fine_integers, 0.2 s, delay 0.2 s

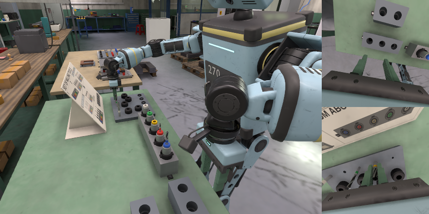R 520 -442 900, 0 0 -100, -9 -100 0, 13. L 378 401 1058, 0 0 -100, -1 -100 0, 46. Base. Camera 592 655 1413, -28 -83 -48, -95 32 1
52024,-44232,90009,-31358,1475,-4,1314,37789,40095,105771,-31410,166,21,4629,0,0,0

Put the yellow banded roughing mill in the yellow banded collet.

51894,-43453,95501,-31356,1479,-33,0,37780,40109,105752,-31398,169,-3,4629,-13,6,0
